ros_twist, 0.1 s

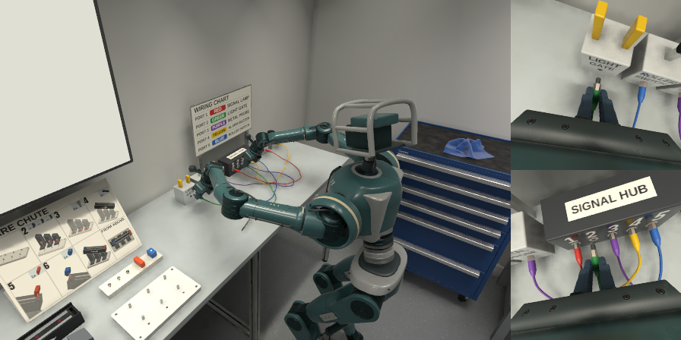R 690 -149 928, 52 -1 -85, -3 -100 0, 13. L 691 196 923, 52 1 -85, 4 -100 2, 13. Base. Camera -227 991 1774, 51 -69 -52, -80 -60 0

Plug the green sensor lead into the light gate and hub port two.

right_twist: {linear: {x: 0.017, y: 0.002, z: -0.050}, angular: {x: 0.00, y: 0.01, z: 0.06}}
right_gripper: {position: 0.000}
left_twist: {linear: {x: 0.012, y: 0.003, z: -0.057}, angular: {x: 0.00, y: 0.01, z: -0.07}}
left_gripper: {position: 0.000}
cmd_vel: {linear: {x: 0.000, y: 0.000}, angular: {z: 0.00}}
